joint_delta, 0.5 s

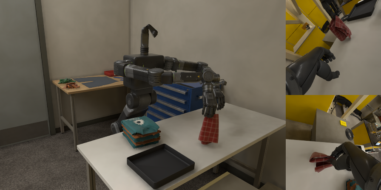R joints 88 -7 -83 42 58 -89 82, 612 32 1009, -18 11 -98, 81 -54 -21, 0, tips 16 45 122, 21 59 126, 4 57 125, -13 52 122, -28 54 109. L joints 68 70 -77 108 79 -43 2, 477 281 963, 7 -5 -100, -81 58 -8, 45, tips 15 -17 124, 21 -76 125, 4 -77 125, -12 -77 121, -28 -80 109. Torso joints 343. Base. Camera 1322 -999 1482, -77 57 -29, 60 80 2

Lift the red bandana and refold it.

R460542499533481497571500t501513494i499486495m500495498r500500500 L500500500500501500499500t500500500i500500500m500500500r500501500l500500500 B500500500
